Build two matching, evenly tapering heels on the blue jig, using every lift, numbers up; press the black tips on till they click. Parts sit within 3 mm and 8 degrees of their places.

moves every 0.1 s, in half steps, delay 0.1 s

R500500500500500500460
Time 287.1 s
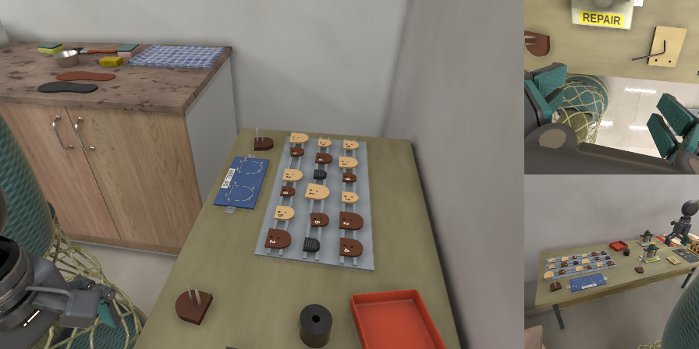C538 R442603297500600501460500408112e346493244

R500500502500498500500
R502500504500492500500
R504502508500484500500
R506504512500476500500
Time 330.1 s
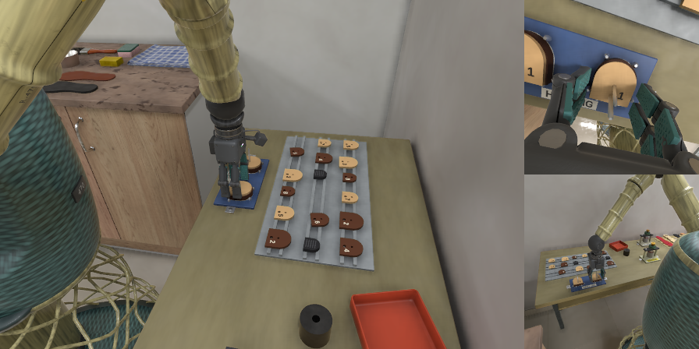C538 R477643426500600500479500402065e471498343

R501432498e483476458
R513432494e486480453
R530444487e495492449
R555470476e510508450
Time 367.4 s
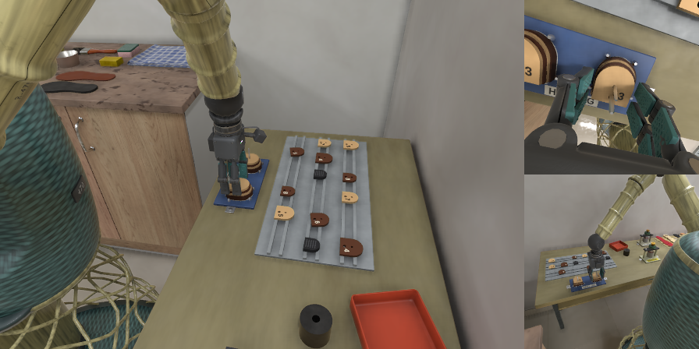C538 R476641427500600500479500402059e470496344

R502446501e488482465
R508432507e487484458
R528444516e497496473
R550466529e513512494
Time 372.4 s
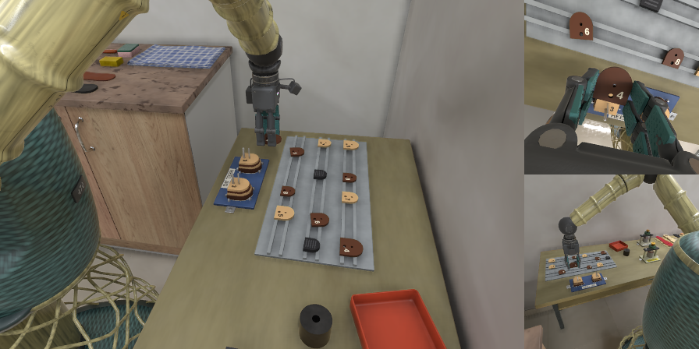C538 R495626453501600500479500402046e474503353

R452506503e486488508
R470508504e493494508
R486506501
R496502500
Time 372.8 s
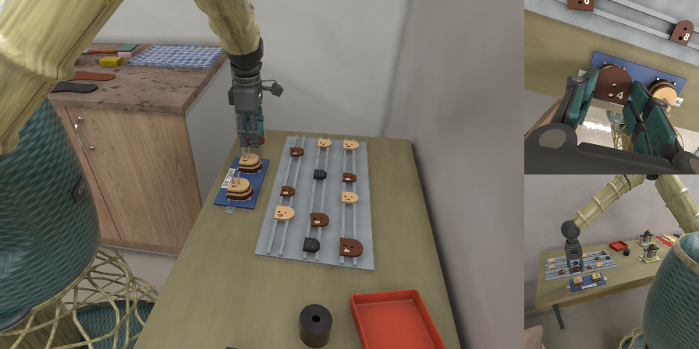C538 R487627454500600500479500402046e471501355

hold
R500500500500498500500
hold
hold
R494502503
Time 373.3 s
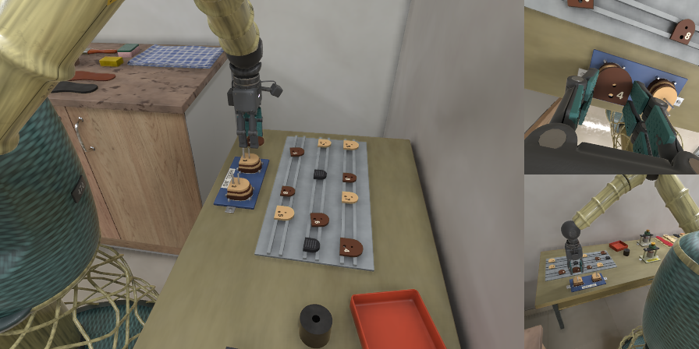C538 R487627454500600500480500402046e472501355

R486504504
R481508505
R478510506
R484512504
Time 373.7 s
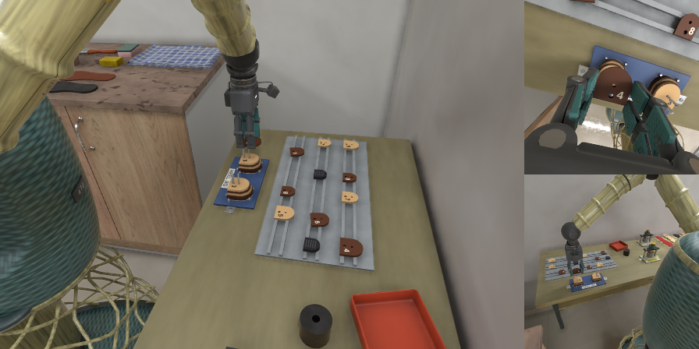C538 R483629455500600500480500402046e470500357

R489512503
R495512501
R498512499
R500512500e506508501
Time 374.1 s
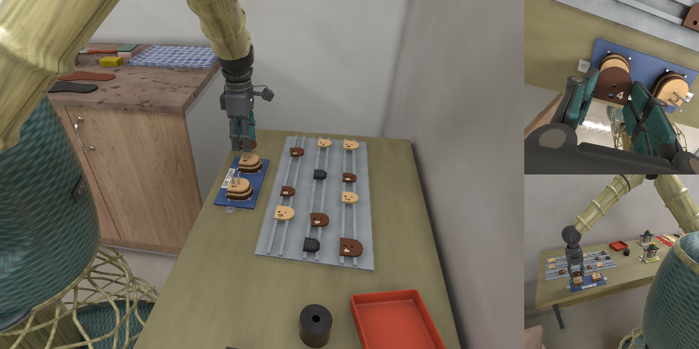C538 R482632455500600500480500402046e470501359

R500510500e506508501
R500510500e503504502
R500510500e502504504
R500506500e501502503
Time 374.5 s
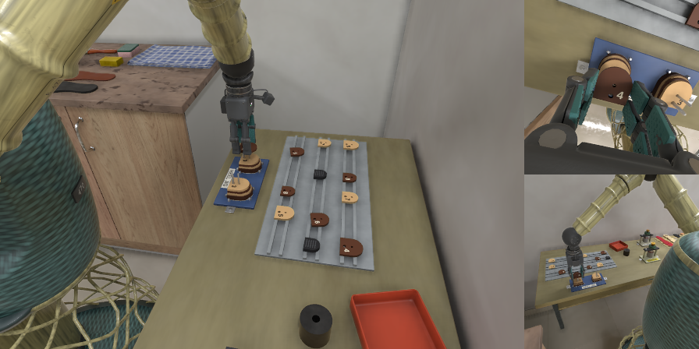C538 R482634455500600500480500402046e471502360

R500502500
hold
hold
R500510500
R500522500
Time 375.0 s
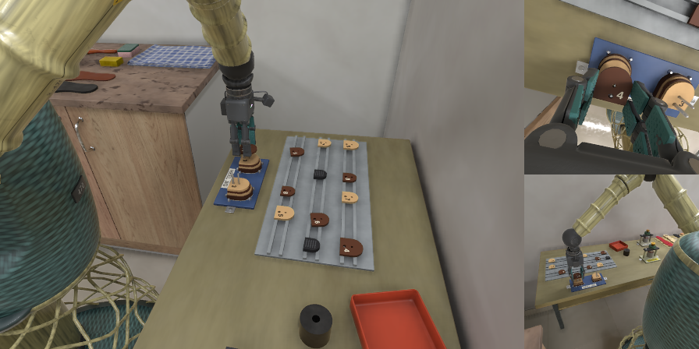C538 R482635455500600500480500402046e471503360

R500528500
R499526502
R500518500e506510506
R500510500e506506501
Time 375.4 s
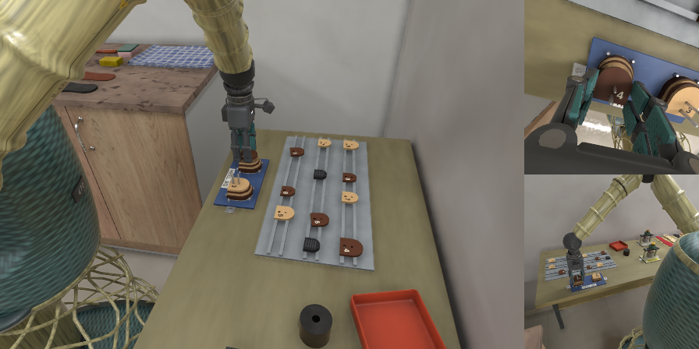C538 R482641455500600500480500402046e472505363

Re502502501
R500502500501500498510
hold
hold
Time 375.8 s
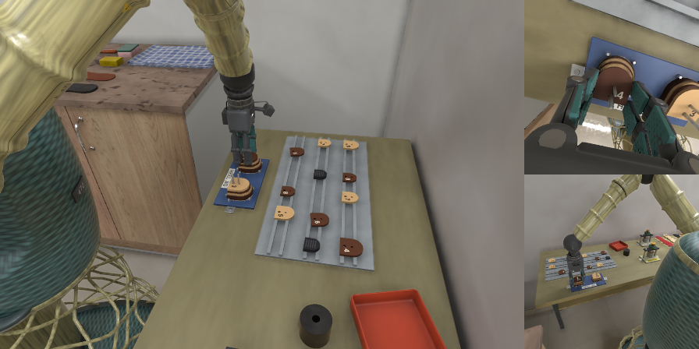C538 R482641455501600500480500402055e472505363

hold
hold
hold
R499488502
R500474500
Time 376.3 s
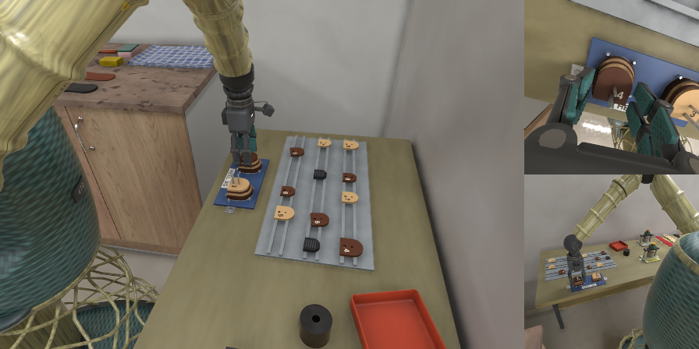C538 R482641455501600500480500402056e472504363

R502452497e494484474
R506440490e494480462
R518448473
R529466457499500502500
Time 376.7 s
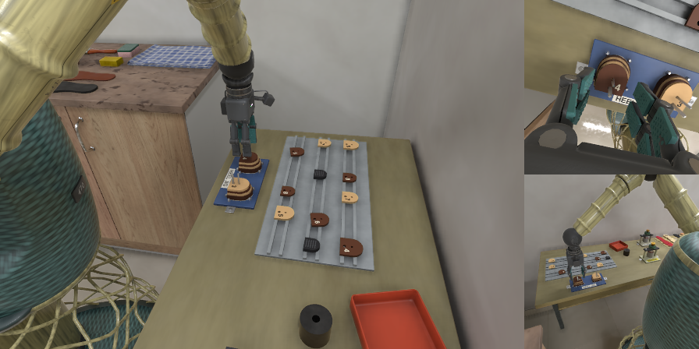C538 R483631453501600500480501402056e470500355

R545486438e513498436
R555502423e517506429
R557508420e517508429
R558510418e516510431
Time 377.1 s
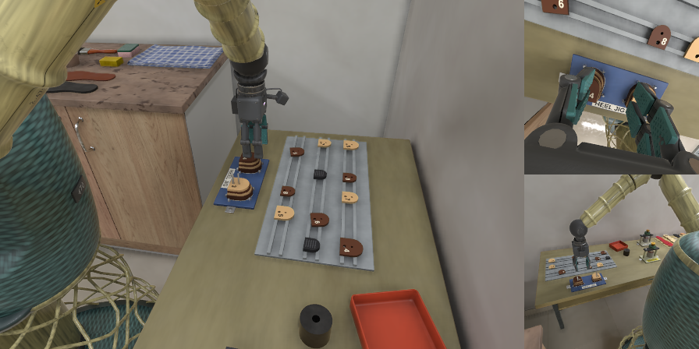C538 R495629437500600500480500402056e474501340

R558510418e514510432
R558510418e512512431
R557508420e508514433
R557508420e508514433
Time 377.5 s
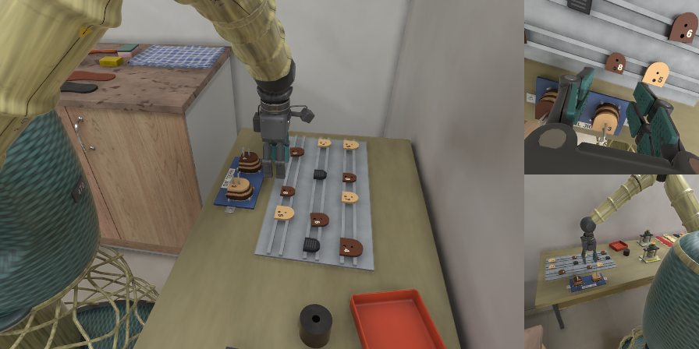C538 R507631421500600500480500402056e477504324

R558508418e507516435
R560508419e504516436
R557510420e503520439
R557508420e502520441
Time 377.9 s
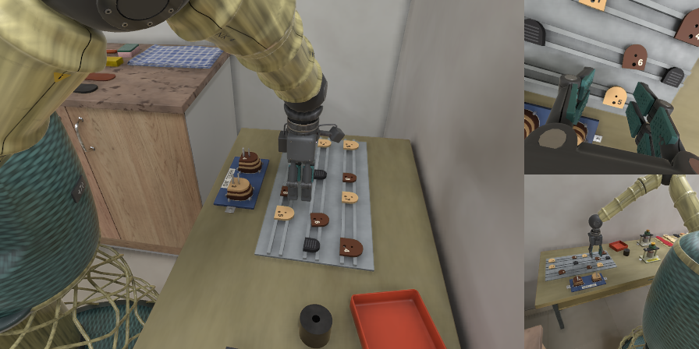C538 R520633403500600501480501402056e478508309

R558510418498502499500e503520442
R557512420e503522446
R550520429e504524456
R542526443e507526467
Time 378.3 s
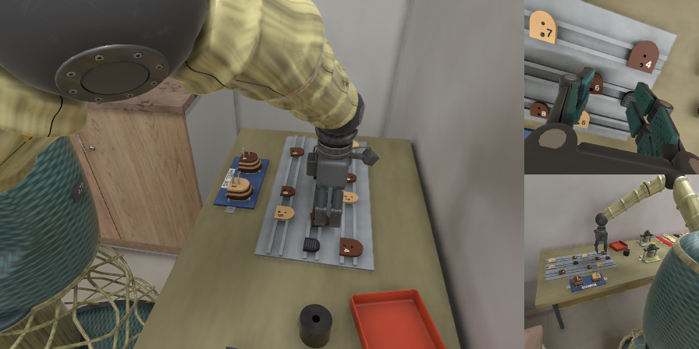C538 R534636383500600500480500402056e479513297

R527524460
R516518477
R507508492
hold
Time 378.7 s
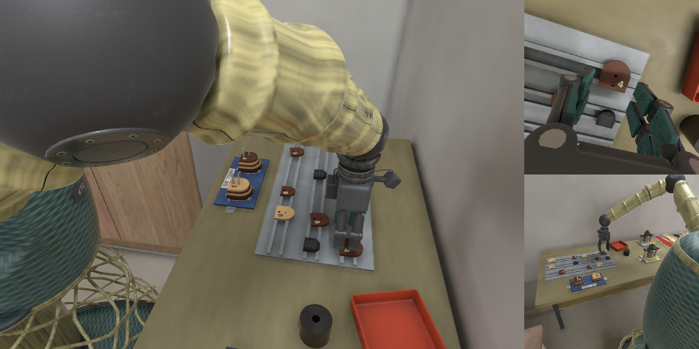C538 R539640377500600500480500402056e480516293

R500500500
hold
R500502500
R499510502
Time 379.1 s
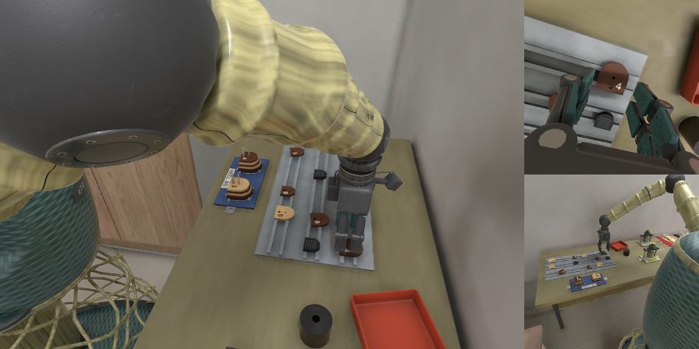C538 R539640377501600500480500402056e480516294

R499518502
R500524500
R502526501
R502522501
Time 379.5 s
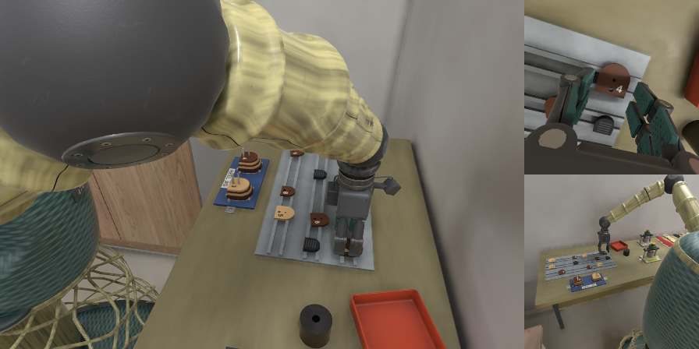C538 R539645377500600500480500402056e482518295

R500516500
R498508499
R500504500500500500485
hold
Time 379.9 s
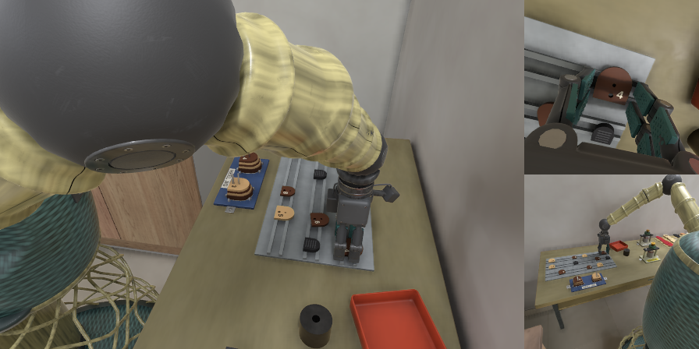C538 R539648377500600500480500402051e482519296

hold
hold
R500486500e496500491
R499468502500500500495e491492488
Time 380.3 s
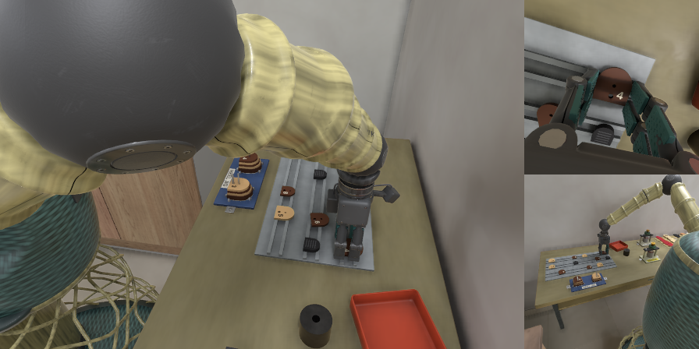C538 R539647377500600500480500402046e482519295

R490448510e482476492
R476436521e477464500
R455444543e478460518
R435464562e484462532
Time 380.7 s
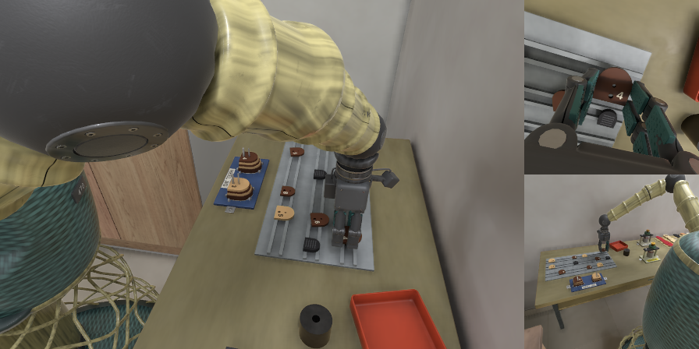C538 R534635382501600500480500402046e478512296

R425478570e487466543
R422482573e488466549
R420484576e488468553
R420484576e487470555
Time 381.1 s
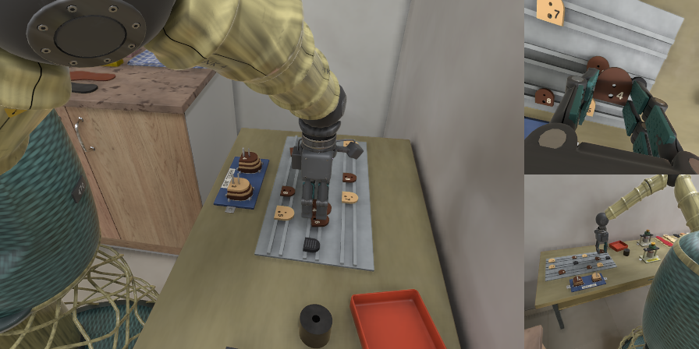C538 R519631396501600500480500402046e475504307

R420486576e486472557
R421484574e485472558
R421484574e484472560
R422486573e483476562
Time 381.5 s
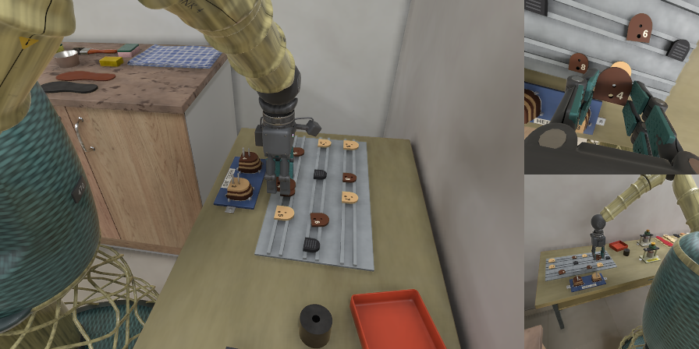C538 R498627414501600499479500402046e471497321

R425492563e483478555
R431500548e485484547
R448504530e489488531
R464506514e495494518
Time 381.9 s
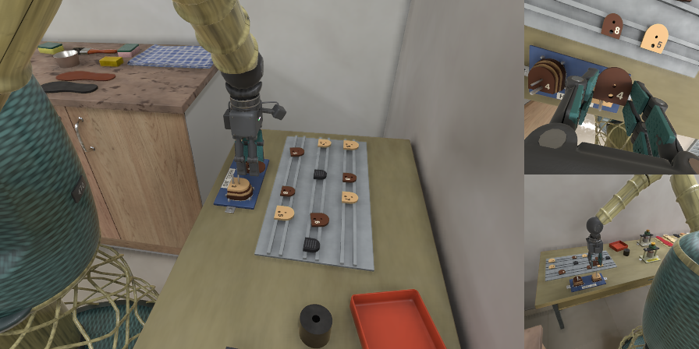C538 R485627424501600499479499402046e467493332

R484504504
hold
hold
R495502501
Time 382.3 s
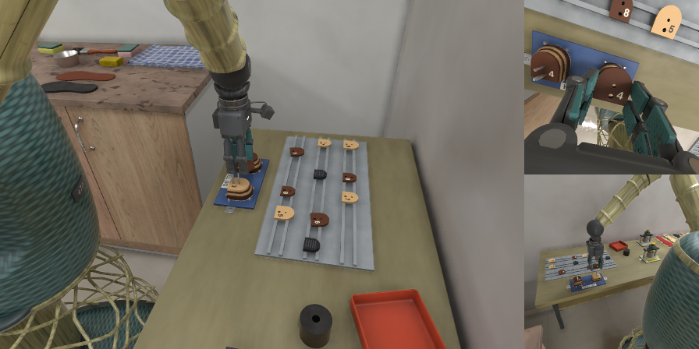C538 R482627426500600500479500402046e467493333

R486506504
R481508505
R479510504
R483512502
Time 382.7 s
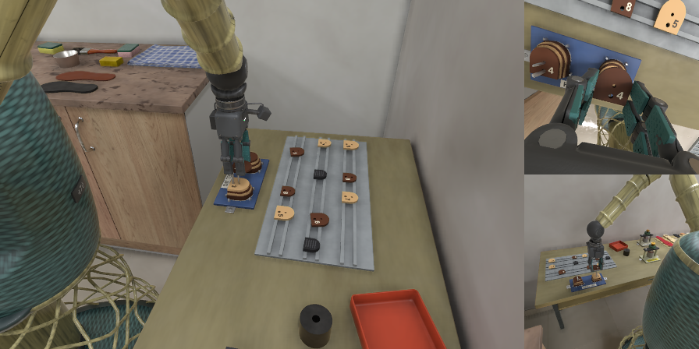C538 R478629426500600500479500402046e466492336

R490514501
R496512502
R499512502e508508502
R500510500
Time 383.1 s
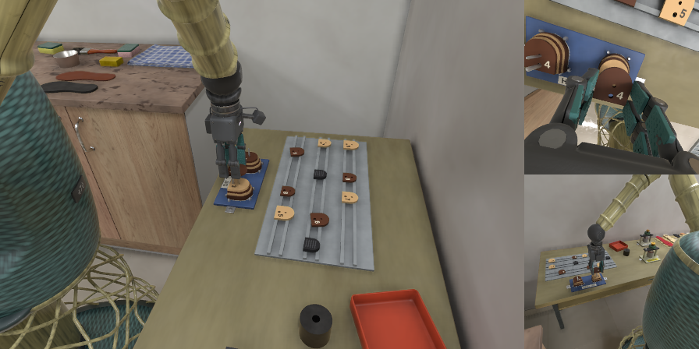C538 R476632427500600500479500402046e467493337

R500510500
R500510500
R499510502
R500506500
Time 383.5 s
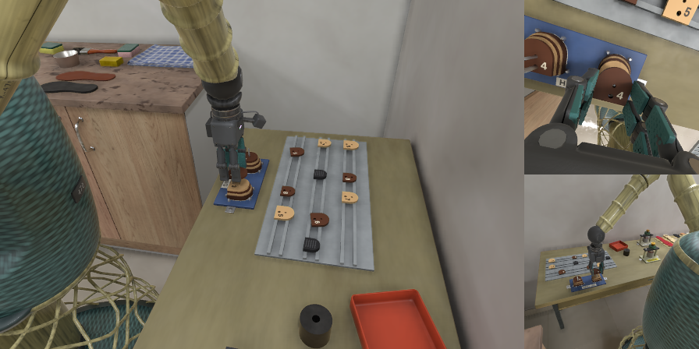C538 R476634427500600500479500402046e467494339

R500502500
hold
hold
R500512500
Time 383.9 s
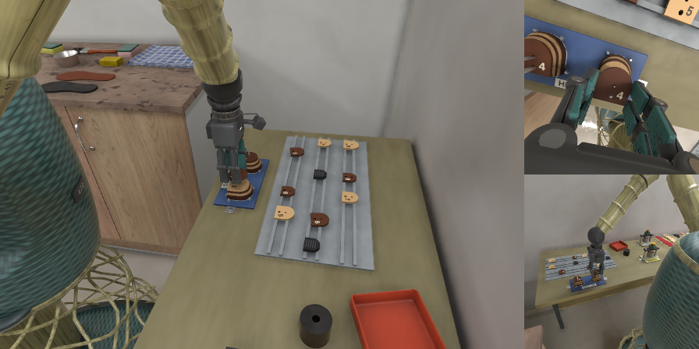C538 R476635427500600500479500402046e467494339

R500524500
R500528500
R500526500e509510512
R499518502e507508508
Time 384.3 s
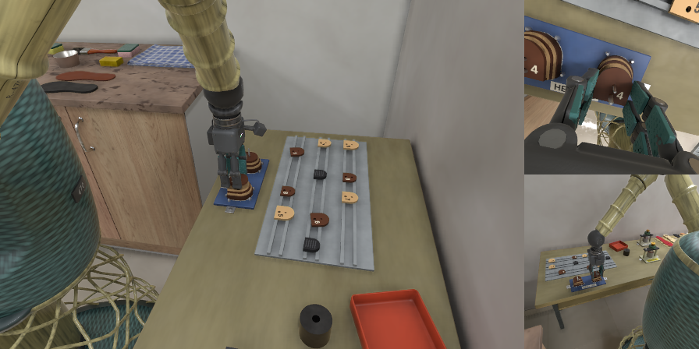C538 R476641426500600500480500402046e469496342

R499510502e503504506
hold
R500502500500500500510
hold
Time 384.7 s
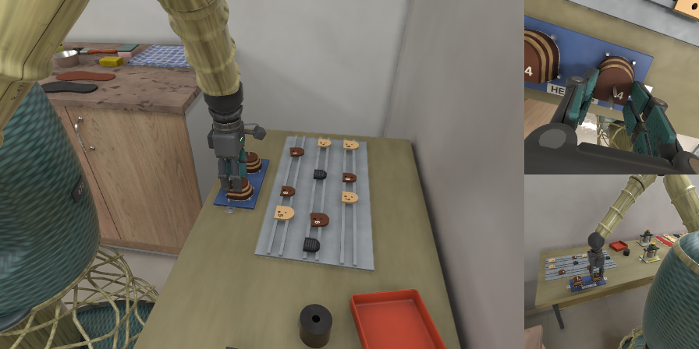C538 R476641427500600500480500402048e469496343

hold
hold
hold
hold
R500486500
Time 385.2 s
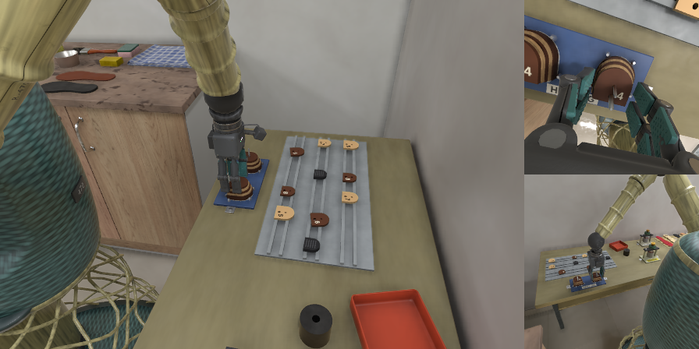C538 R476642427500600500480500402056e470496343

R500468500
R502446504e487484470
R513436510e490486465
R536450521e503500479
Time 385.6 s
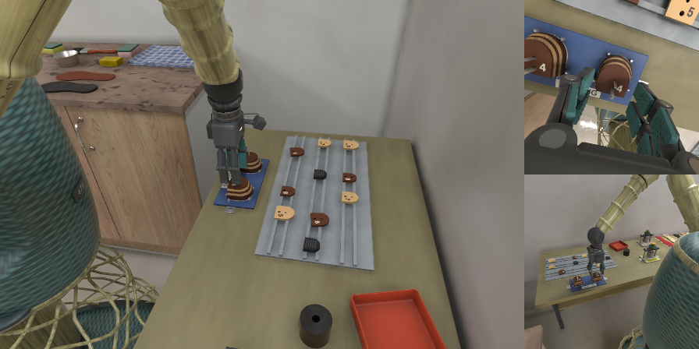C538 R479629428500600500479500402056e467493337

R561474535500500500500e520518502
R579496547e532536521
R589508553e538546534
R593510555e538550538
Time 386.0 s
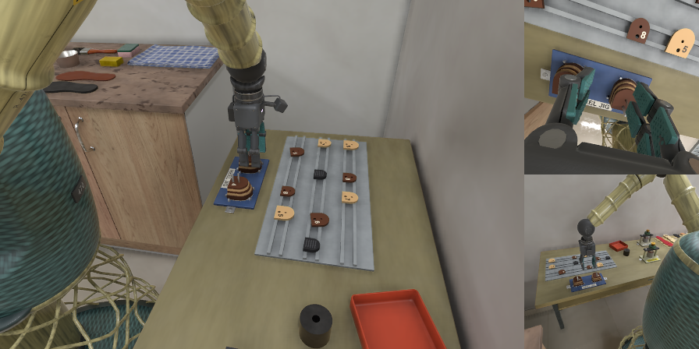C538 R494628437500600500480499402056e473500341

R596508557e537550540
R596510557e535554543
R594510556e531554546
R594510556e530556549
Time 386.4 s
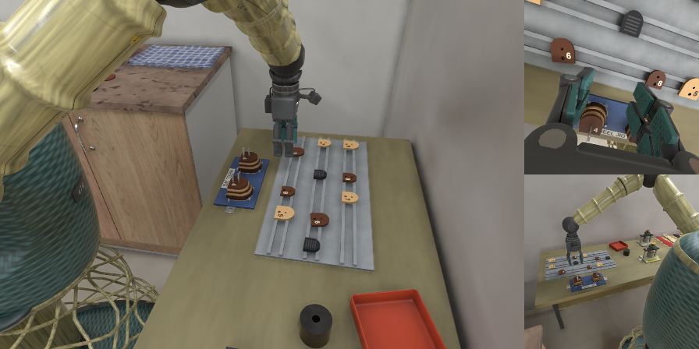C538 R515630450499600500480499402056e482513350

R596510557e529560551
R594512556e527564554
R596512557e522568559
R594510556e519572564
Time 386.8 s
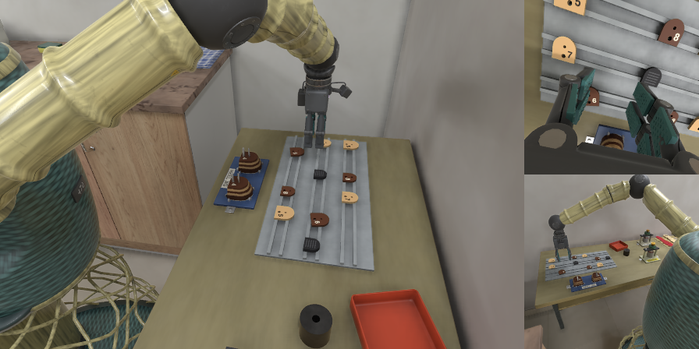C538 R539633464499600500480499402056e488528362

R593512555e514576568
R586520551e510578568
R571528545e507578564
R551528532
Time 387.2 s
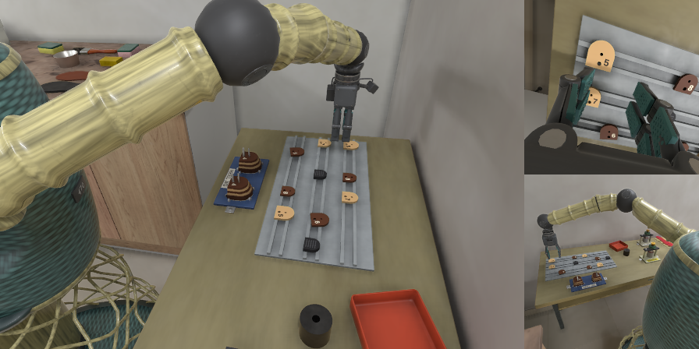C538 R555637473499600500480500402056e490545376

R530522520
R514510508
hold
hold
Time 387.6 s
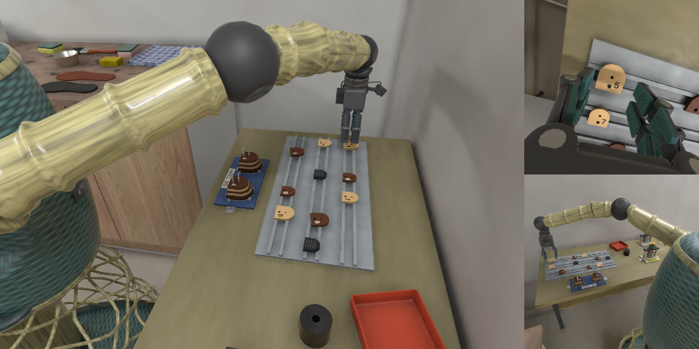C538 R559640476500600500480500402056e490551381

hold
R498510503
R498522503
R500528504
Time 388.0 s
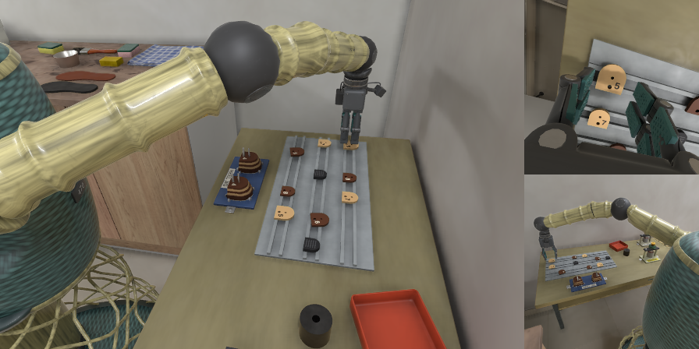C538 R558642476500600500480500402056e491552381

R501528503
R499524502
R498518499
R500508500
